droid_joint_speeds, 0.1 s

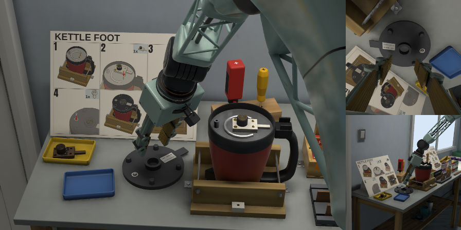R joints -24 56 84 23 19 -38, 956 451 96, 30 27 -92, -66 76 1, 62. Torso joints 165. Camera -153 308 1007, 80 7 -59, 7 -100 -1

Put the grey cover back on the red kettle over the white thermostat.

[0.00, 0.05, -0.01, 0.05, -0.04, -0.05, 0.65, 0.000]
